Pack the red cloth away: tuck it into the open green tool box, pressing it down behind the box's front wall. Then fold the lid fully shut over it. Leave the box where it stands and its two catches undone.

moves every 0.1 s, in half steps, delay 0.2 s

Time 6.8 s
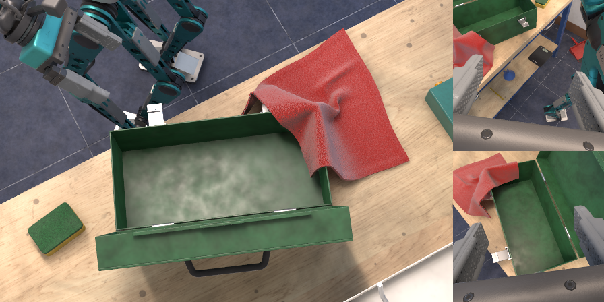C572 R444761368573565477491476403094e448728440 L488754487468554422413516547094e515787567

hold
R508500499500502500500
R518502496502506499495
R540506492503512497500
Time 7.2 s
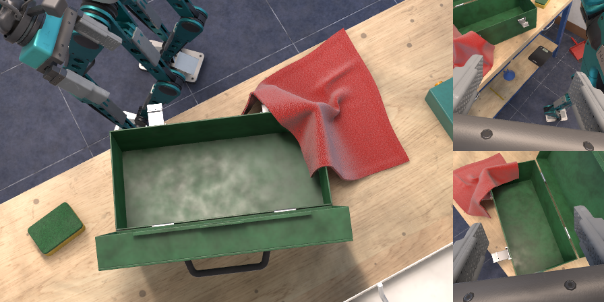C572 R444761368573565477491476403094e448728440 L488754487468554422413516547094e515787567

R561508486503518497500
R555506488504516499500e547536512
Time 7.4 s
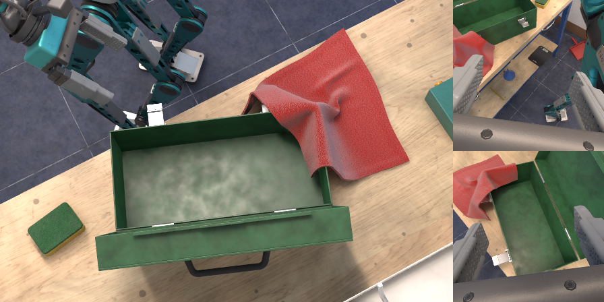C572 R447761368572565475487477403093e449729441 L488754487468554422413516547094e515787567

R526504495502508499500e543532490
Re537530473
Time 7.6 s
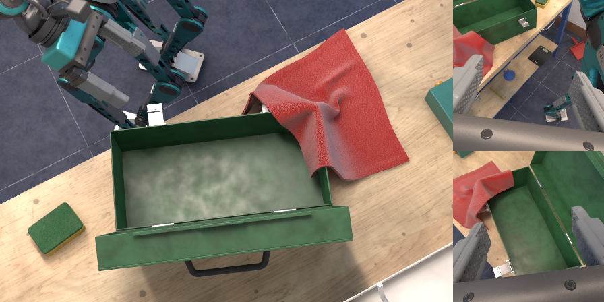C572 R454762366571564471481478404089e454732443 L488754487468554422413516547094e515787567

Re535530468
R508500497499502498496e535534472
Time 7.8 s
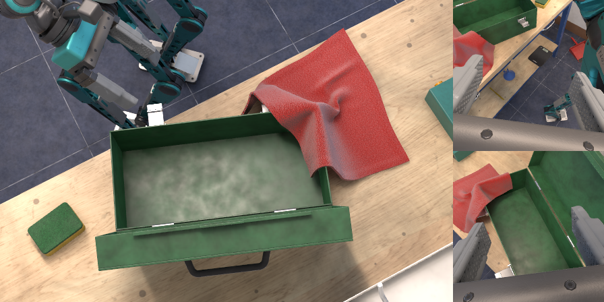C572 R456763366570564470479479405089e459736442 L488754487468554422413516547094e515787567

R546506492501514497500e543548501
R578512486505522496500e548558527
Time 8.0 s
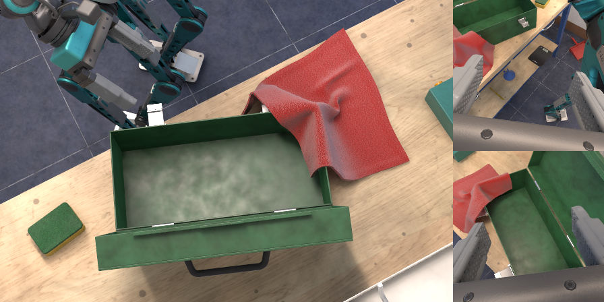C572 R456763366571564470478479405089e463739439 L488754487468554422413516547094e515787567

R560508490503516497500e538548516
R519502495e524534491
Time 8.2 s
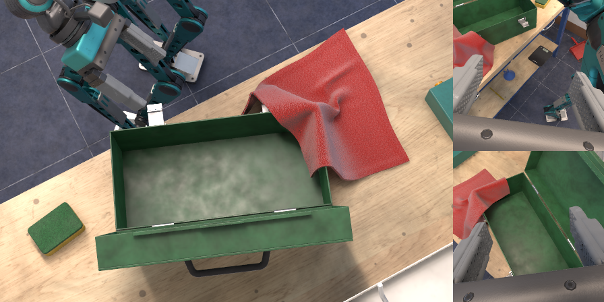C572 R465764364569564464470481407085e470748440 L488754487468554422413516547094e515787567

R501500497499502498497e518528480
R534506500503512497500e526544507
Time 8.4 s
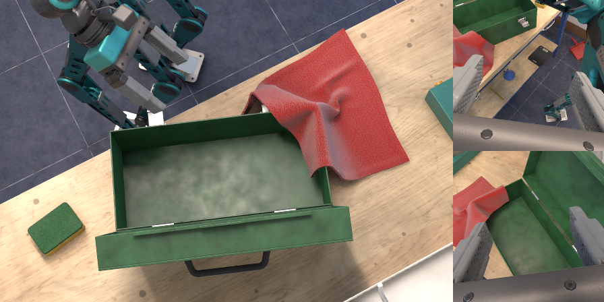C572 R468764363568563463467481408085e472750440 L488754487468554422413516547094e515787567

R579514505504524494500e540578532
R596518511504528494500e551622524
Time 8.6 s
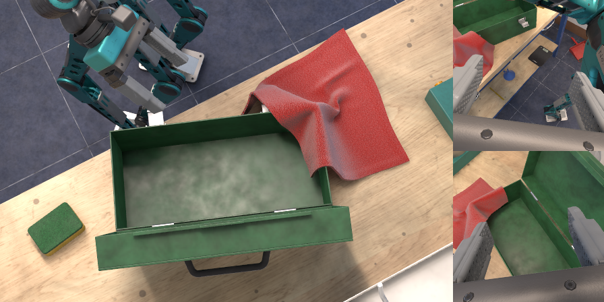C572 R470765363567563461463482409082e476756439 L488754487468554422413516547094e515787567

R591520520502526493500e546644504
R585524528501524491500e531646497
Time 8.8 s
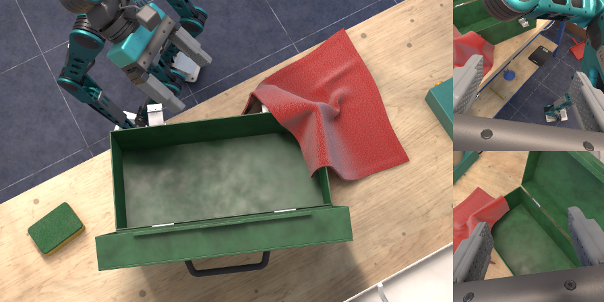C572 R481767364564562454453484413082e481769442 L488754487468554422413516547094e515787567

R587526540501524491500e515640501 Le500498500
R588530548503524490500e501630508
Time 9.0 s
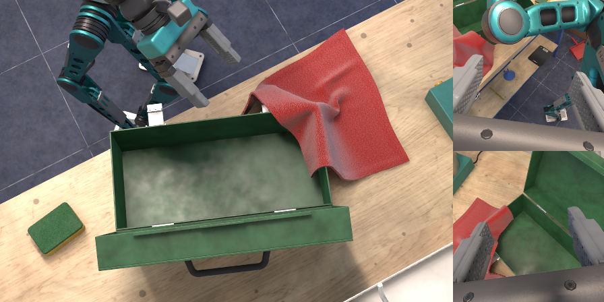C572 R490769367561561449444486418082e485785442 L488754487468554422413516547094e515787567

R585536552503524490500e490614512
R577546553504524492500e482602509
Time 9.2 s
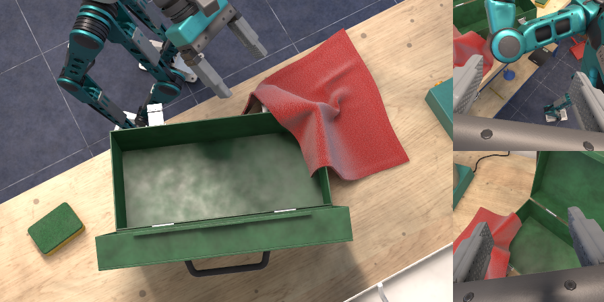C572 R500773372557559443437488424082e485800443 L488754487468554422413516547094e515787567

R570554551504524494500e477590508
R565564548505522496500e474584503
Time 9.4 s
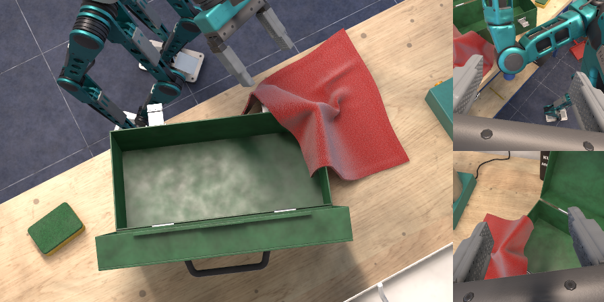C572 R507776377554558440431490428082e484806444 L488754487468554422413516547094e515787567

R560572546508520497500e472576493
R552580543510520498500e472568481
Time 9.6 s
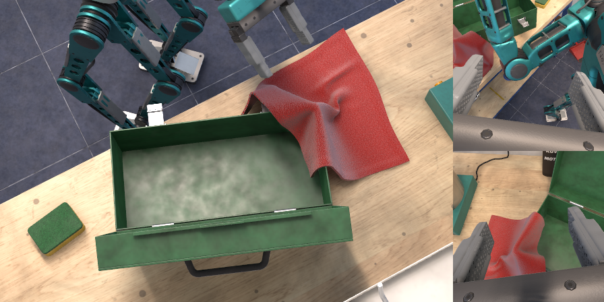C572 R516785384549559435423493436082e480821445 L488754487468554422413516547094e515787567

R545588541510518498500e470562481
R541592540511518500500e471550502
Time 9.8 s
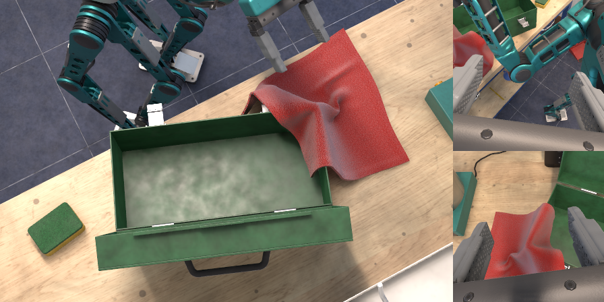C572 R521791388545560434420495441082e479825444 L488754487468554422413516547094e515787567

R541592540511516500500e474540510
R535586538509516501500e479532506
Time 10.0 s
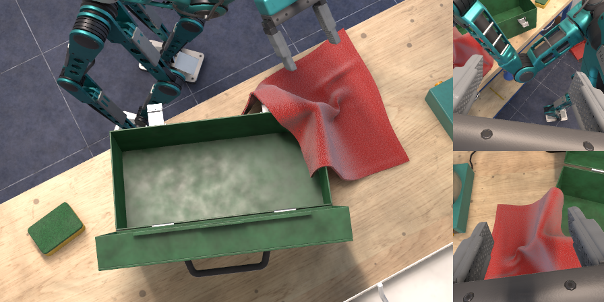C572 R527804393539563433415497448082e474834443 L488754487468554422413516547094e515787567

R531578531509514501500e483524506
R524560525507510502500e488516502
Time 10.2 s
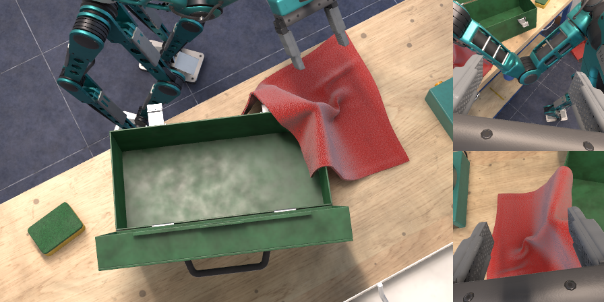C572 R531813398535565433412499453082e471838444 L488754487468554422413516547094e515787567

R516538520504506500500e494508496
R508520510e497506492
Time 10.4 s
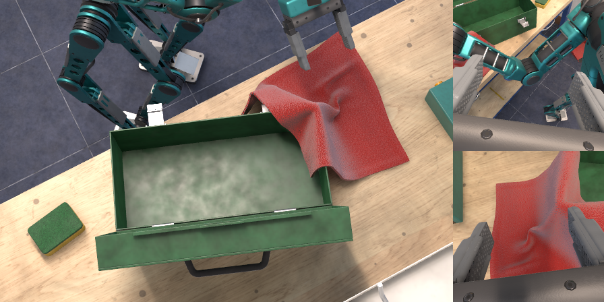C572 R534820400531567433410499457082e470840444 L488754487468554422413516547094e515787567

R503508503502500499500
hold
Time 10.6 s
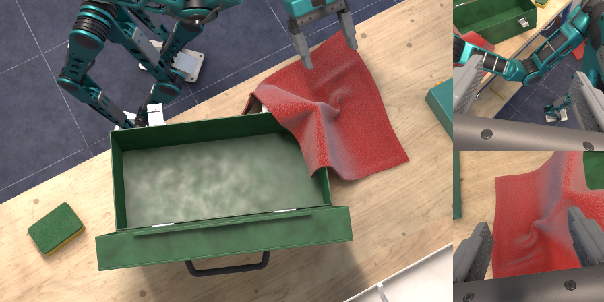C572 R535823402530568433409500458082e469841443 L488754487468554422413516547094e515787567

hold
hold
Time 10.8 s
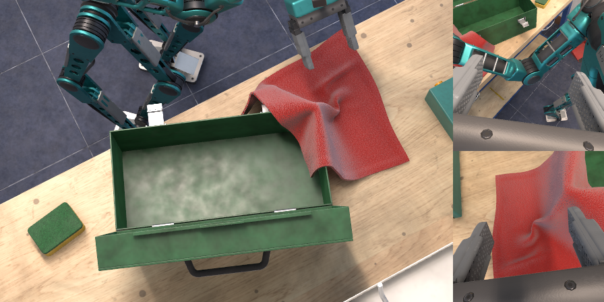C572 R535823402530568433409500458082e469841443 L488754487468554422413516547094e515787567

hold
R500510500
R501524497
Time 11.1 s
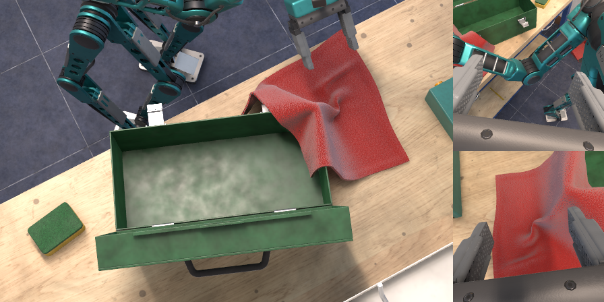C572 R535823402531568434409500458082e469841443 L488754487468554422413516547094e515787567

R501546497
R501566497
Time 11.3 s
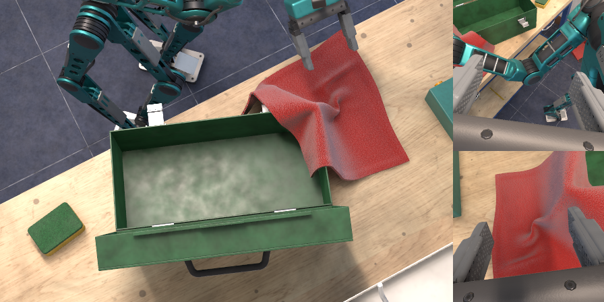C572 R535826402531568434409500458082e468842444 L488754487468554422413516547094e515787567

R502584495e462538501
R504594494e458540496
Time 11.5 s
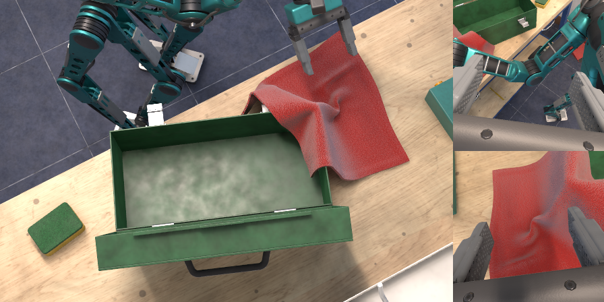C572 R535831401531568434409500458082e467844444 L488754487468554422413516547094e515787567

R504594492e461536498
R504588492e465532485
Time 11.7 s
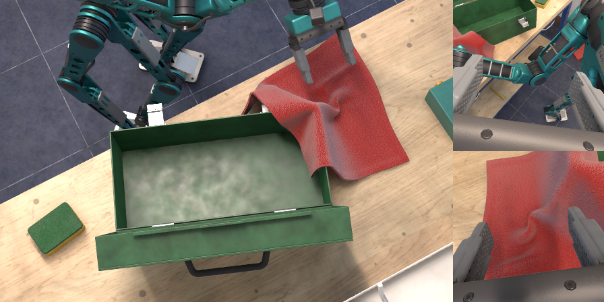C572 R535840401530568433409500458082e463848444 L488754487468554422413516547094e515787567

R504574488e474524469
R507562485e482516475
